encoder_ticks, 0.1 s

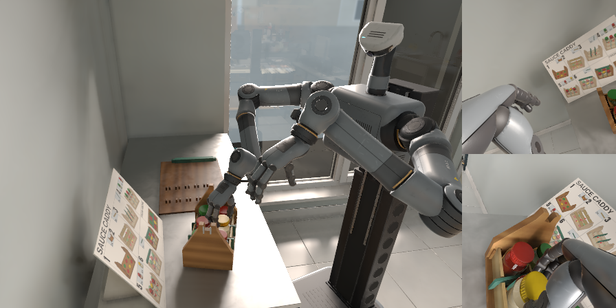R joints 73 55 -97 109 35 -48 81, 591 -67 118, 0 0 -100, 96 27 0, 40, tips 16 14 124, 26 71 125, 6 71 125, -13 42 57. L joints 51 60 -26 123 57 -98 56, 569 188 398, 0 0 -100, -100 0 0, 96, tips 17 13 122, 29 -106 123, 6 -107 125, -18 -107 121. Torso joints 712. Camera 947 724 811, -39 -80 -45, -90 43 2
2878,2675,947,3284,2441,1506,2969,40,16,14,124,26,71,125,6,71,125,-13,42,57,2631,2736,1748,3449,2700,928,2680,96,17,13,122,29,-106,123,6,-107,125,-18,-107,121,712

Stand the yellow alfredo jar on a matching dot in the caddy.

2864,2666,947,3273,2423,1510,2975,26,19,40,118,25,57,121,6,59,121,-13,41,57,2630,2737,1749,3451,2701,928,2681,96,17,13,122,29,-106,123,6,-107,125,-18,-107,121,712
